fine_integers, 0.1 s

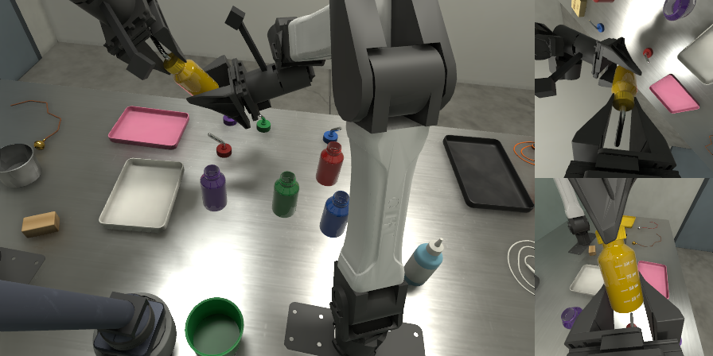R 357 17 177, -24 90 -36, 92 33 21, 43. L 332 35 239, 56 -35 -75, -29 77 -57, 31. Camera -131 -181 527, 66 8 -74, 17 -98 4
35707,1724,17745,-10731,-17825,-9885,4262,33179,3487,23869,-6193,24798,-6968,3065

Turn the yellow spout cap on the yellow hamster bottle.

35678,1726,17828,-10707,-17803,-9893,3781,33224,3378,24062,-11381,24302,-7160,2576
